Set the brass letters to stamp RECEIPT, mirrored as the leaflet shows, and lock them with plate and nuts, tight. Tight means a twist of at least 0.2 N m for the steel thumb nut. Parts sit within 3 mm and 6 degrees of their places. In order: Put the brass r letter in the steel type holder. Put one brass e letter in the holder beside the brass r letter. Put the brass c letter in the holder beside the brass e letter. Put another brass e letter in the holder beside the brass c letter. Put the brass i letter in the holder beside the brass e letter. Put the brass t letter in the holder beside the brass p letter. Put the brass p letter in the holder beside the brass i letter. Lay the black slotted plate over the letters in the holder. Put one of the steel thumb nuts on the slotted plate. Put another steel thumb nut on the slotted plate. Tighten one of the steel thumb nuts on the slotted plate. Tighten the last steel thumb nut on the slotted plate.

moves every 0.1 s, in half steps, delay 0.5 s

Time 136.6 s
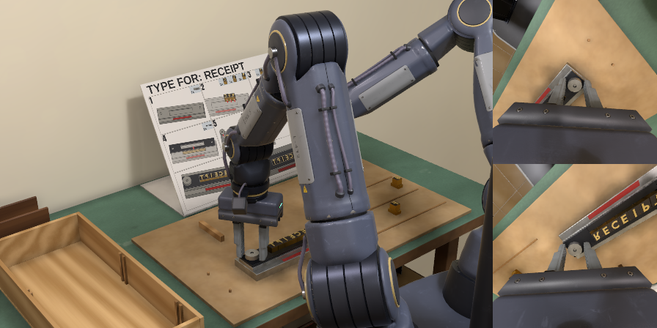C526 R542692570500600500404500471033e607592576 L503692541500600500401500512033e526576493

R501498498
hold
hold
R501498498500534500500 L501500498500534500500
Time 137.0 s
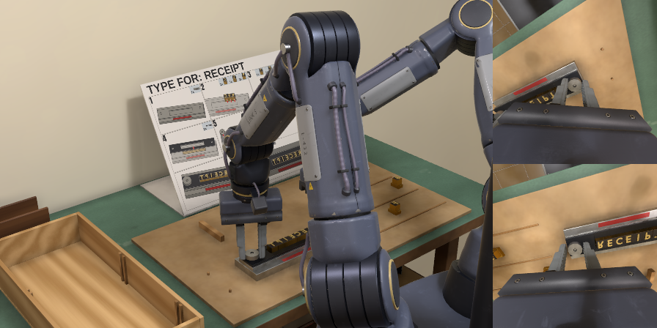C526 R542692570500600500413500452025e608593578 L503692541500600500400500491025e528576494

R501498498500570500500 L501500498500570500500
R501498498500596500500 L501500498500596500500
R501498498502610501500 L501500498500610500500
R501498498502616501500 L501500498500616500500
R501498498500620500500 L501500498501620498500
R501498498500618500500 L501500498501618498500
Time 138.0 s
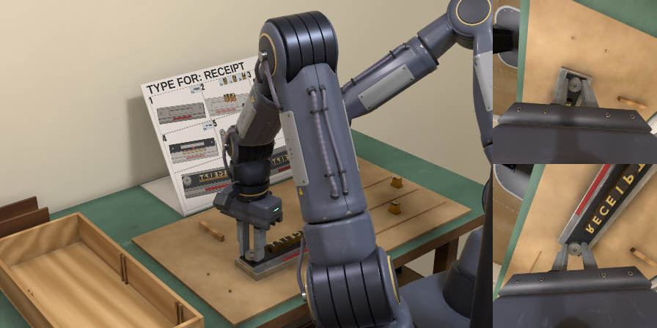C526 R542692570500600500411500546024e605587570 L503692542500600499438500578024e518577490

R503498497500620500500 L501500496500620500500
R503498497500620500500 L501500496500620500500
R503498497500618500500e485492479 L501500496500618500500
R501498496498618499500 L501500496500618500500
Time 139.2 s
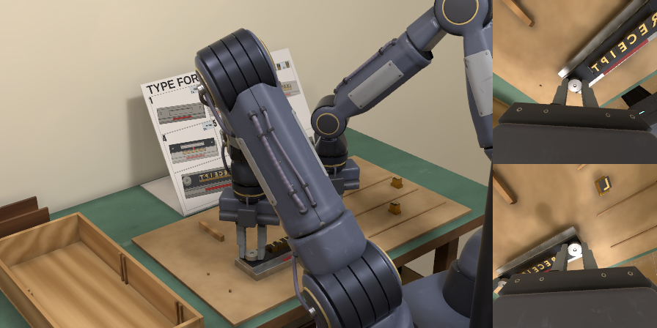C526 R542693570500600500600500498024e594578552 L503692542500600500591501458024e497582482

R500498496500616500500 L499500497500616500500e466524493
R499498497500600500500 L499500497500602500500
R499498497500584500510 L499500497500584500510
R499498497500548500509 L499500497500546500509
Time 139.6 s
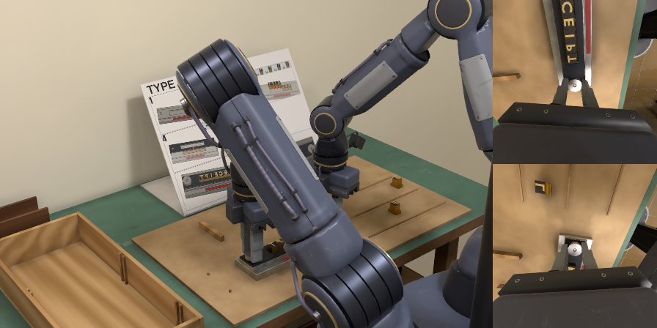C526 R542693570500600500562500421024e590577544 L503692542500600501524500403024e491586480

hold
L499500497500502500500
hold
hold
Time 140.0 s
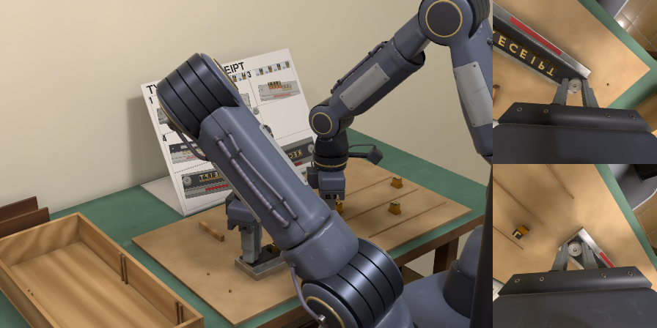C526 R542693570500600500479500402024e585577537 L503692542500600500441500419024e485590479

R503500499500494500500 L503498499500494500500
R503500499500466500500 L503498499500466500500
R503498499500434500500 L503498499500432500500
R504498501500406500500e525500540 L504498500500406500500
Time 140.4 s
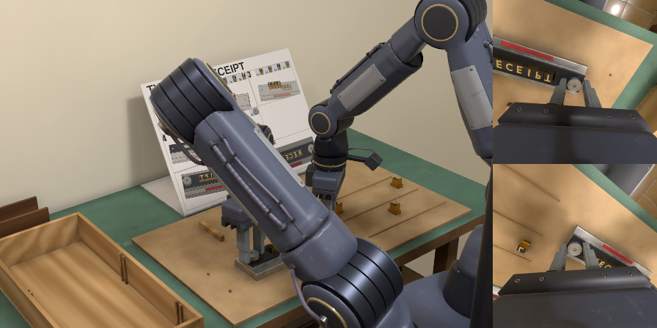C526 R541692570500600500472500404033e584577536 L503693541500600500435500424033e485590479

R503498499500388500500 L503498499500388500500
R503500499500382500500 L502498501499382502500
R503500499500382500500 L502500501499382502500
R502498501500380500500 L503500499500380500500
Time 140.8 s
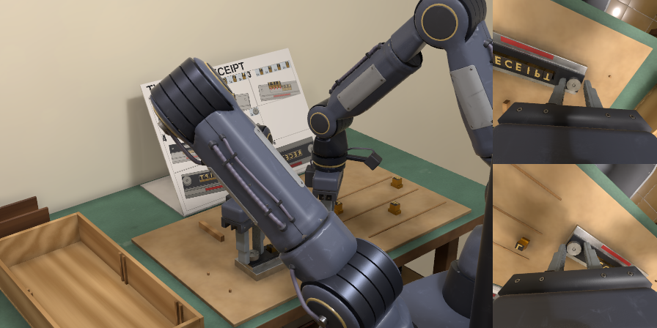C526 R541693570500600500489500401033e586577538 L503693541500600500449500414033e487589479

R500498500500382500500 L501498498500382500500
R501498498498382499500 L501498498500382500500
R503500499498382499500 L501498498500382500500
R503500499499380502500 L503498499500380500500
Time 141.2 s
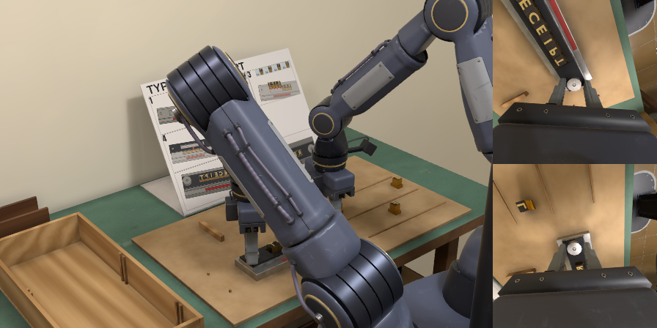C526 R542693570500600500565500424033e591578547 L503693541500600500529500404033e493585481

R501498498500382500500 L503498499500382500500
R501498498500384500500 L503498499500384500500
R501500498500380500500 L501500498500380500500
R503500499500380500500 L501500498500380500500
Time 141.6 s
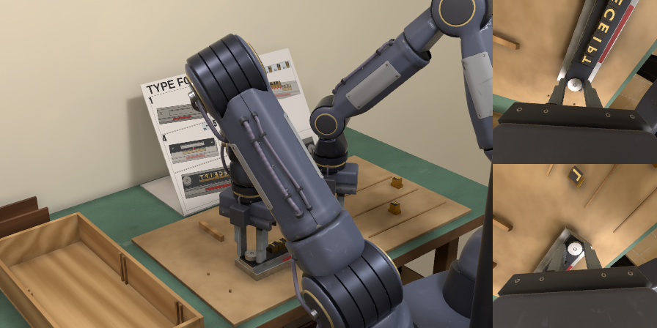C526 R542693570500600500599500514033e595579554 L503693541500600500596500473033e499582483

R503498499500380500500 L501498498500378500500
R501498498500380500500 L503498499500380500500
R501500498500380500500 L502498501500382500500
R501500498500380500500 L501500498500380500500
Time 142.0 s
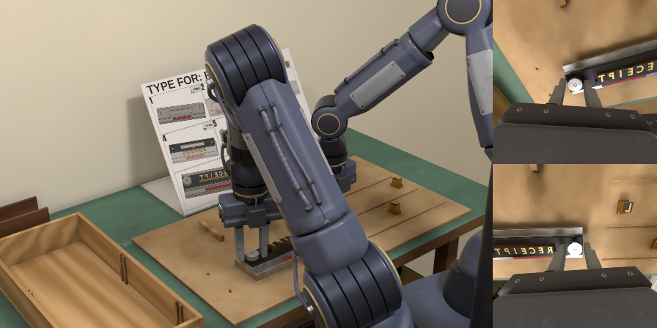C526 R542693570500600500561500579033e599582560 L503693541500600500588500547033e505579485

R501498498500384500500e516520532 L501498498500382500500
R501498498500382500500 L501498498500382500500
R500500500500382500500 L501498498500382500500e530498516
R501500498500382500500 L501500498500382500500
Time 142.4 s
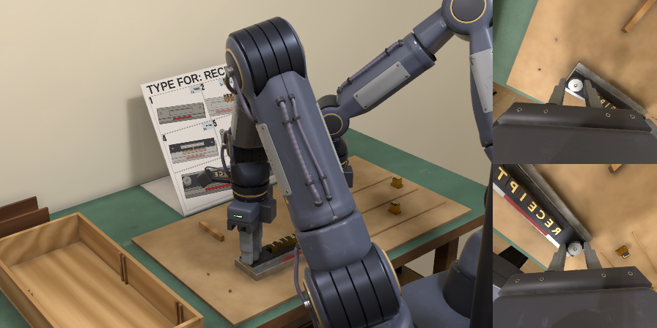C526 R542693570500600500465500594033e602585566 L503693541500600500506500600033e512577488

R501498498499386502500 L503500499500386500500
R503498499499396502500 L503498499500396500500
R503500499500416500476 L501498498500416500476
R501500498500454500500 L501500498500454500500
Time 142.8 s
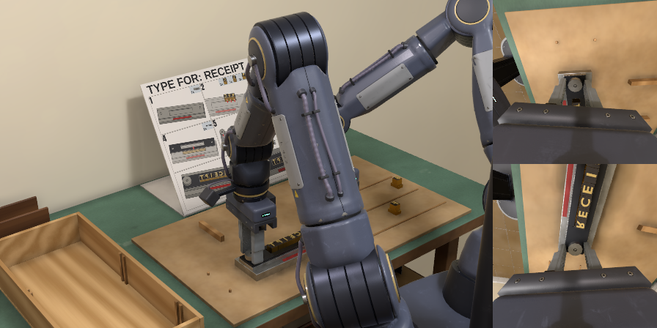C526 R542692570501600500409500542033e605589573 L503693541500600500434500575033e520576490

R499498497500484500500
hold
L501498498500500500500
hold
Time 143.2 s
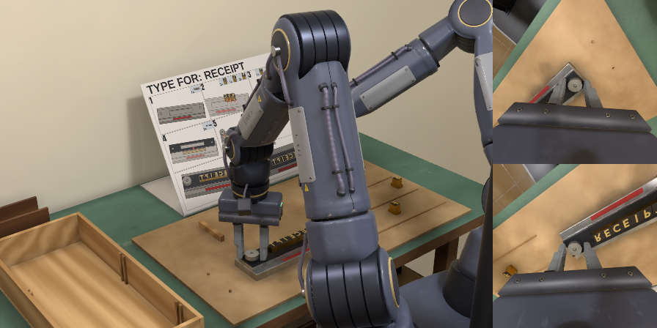C526 R542693570500600500409500458033e608593578 L503692541500600500400500498033e528576494

hold
hold
hold
hold
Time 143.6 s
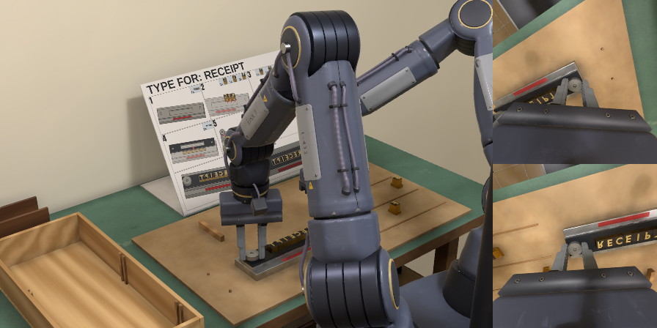C526 R542693570500600500413500451024e608593578 L503693541500600500400500491025e528576494

L503498499
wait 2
R501498498502532501500 L503498499500532500500
R501498498500566500500 L503498499500566500500
R501498498500590500500 L503498499500592500500
R501498498500604500500 L503498499500606500500
R501498498500612500500 L503498499500612500500
R501498498500612500500 L503498499500612500500
R501498498500612500500e488488480 L503498499500614500500
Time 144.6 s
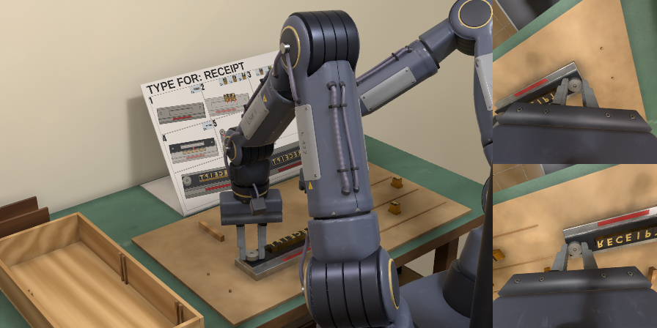C526 R542693570500600500406500466024e607592576 L503693541500600500400500507024e526576493

R501498498500612500500 L503498499501616498500
R501498498500614500500 L503498499501616498500
R501498498500614500500 L503498499501614498500
R501498498500614500500 L503498499500614500500
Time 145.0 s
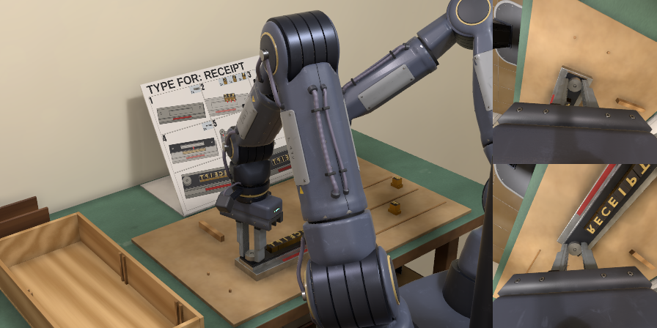C526 R542693570500600500414500551024e605587571 L503693542500600500441500581024e519577490

R501498496500612500500 L503498499500612500500
R501498496500612500500 L503498499500612500500
R501498496500614500500 L503498499500614500500
R501498496500612500500 L501498498498612499500
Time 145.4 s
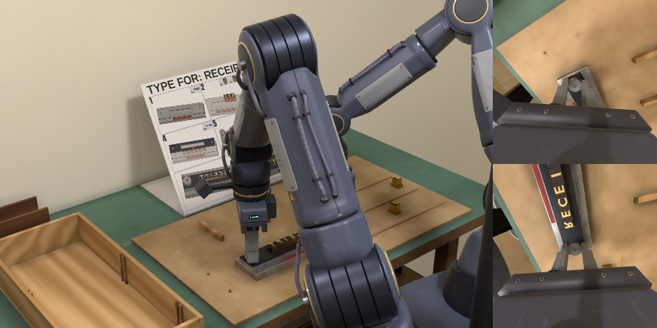C526 R542693570500600500471500596024e602584566 L503693542499600500512500599024e511578487

R501498496500614500500 L501498498498614499500
R501498496500612500500 L501498498501612498500
R501498496500612500500 L501498498501612498500
R501498496500612500500 L501498498500612500500e465516491
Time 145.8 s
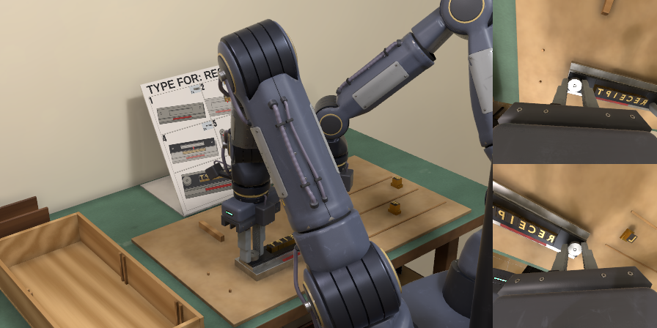C526 R542693570500600500552500586024e599581560 L503693542499600500582500558024e505579485

R501498496500612500500 L501498498500614500500
R501498496500612500500 L501498498500612500500
R501498496500614500500 L501498498500612500500
R501498498500602500500e485498477 L501498498500600500500
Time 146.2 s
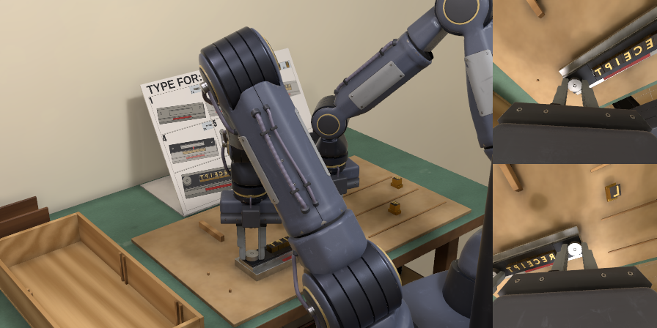C526 R542693570500600500600500508024e595579553 L503693542500600500594500467024e498582483

R501498498499582502500 L501498498500582500500
R501498498499546502500 L501498498500548500500
R503498499500520500500 L503498499
hold
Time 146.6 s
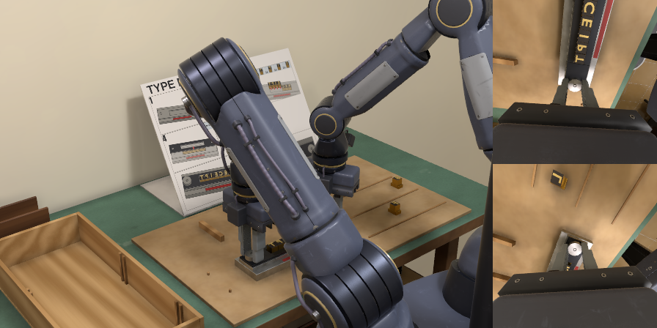C526 R542693570500600500580500440024e591577547 L503693542500600500549500413024e492585481

hold
hold
hold
R503498499500500500515 L503498499500502500515
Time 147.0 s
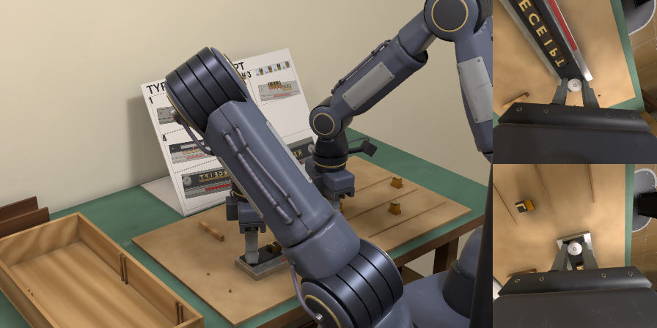C526 R541693570499600500543500410025e590577544 L503693542500600500503500400026e489587480

hold
hold
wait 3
R501488498 L501488498
R501466498 L503466499
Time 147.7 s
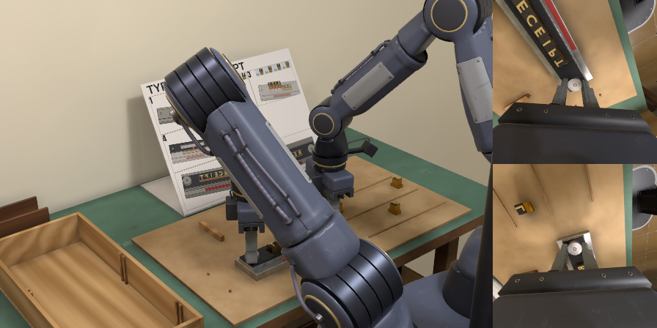C526 R542693570500600500542500409030e590577544 L503693542500600500502500400034e490587480

R504442501500484500500 L500442496500484500500
R510424506500458500500 L494424493500456500500
R516422508500428500500 L489422489500426500500
R519430512500402500500 L484430485500402500500
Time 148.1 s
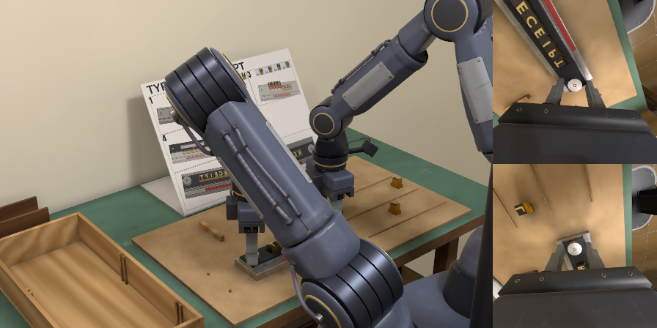C526 R542691570500600500542500409040e590577544 L503691542500600500502500400041e490587480

R520440514500388500500 L481440484500388500500
R521442517500382500500 L481442484500384500500
R522442515501382498500 L481442482498384499500
R522444515500388500500 L481444484498388499500
